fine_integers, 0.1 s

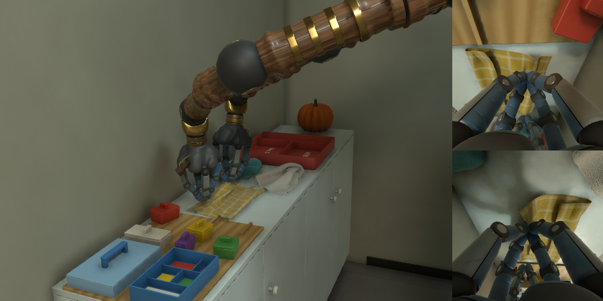R 760 -89 818, 6 21 -98, -72 69 10, 0, tips 0 -10 179, 13 2 179, 1 9 181, -11 0 181. L 767 84 818, 6 -19 -98, 71 70 -9, 5, tips 0 11 181, 10 -1 182, 0 -13 183, -11 0 182. Base. Camera 59 1326 1391, 43 -86 -29, -90 -44 -4
76016,-8881,81772,-11611,27637,2531,0,0,-1010,17916,1331,209,17948,55,874,18055,-1093,-26,18116,76673,8365,81793,11442,27740,-2335,467,0,1113,18149,981,-90,18173,-41,-1314,18319,-1072,-49,18224,0,0,0

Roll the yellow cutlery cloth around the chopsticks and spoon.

75791,-8813,82029,-11608,27583,2535,0,0,-225,17475,65,33,17287,42,-531,17251,476,-2,17198,76383,8333,82060,11430,27702,-2272,0,0,523,17804,476,-87,17781,-44,-409,17776,-466,-90,17783,-8,-3,-1
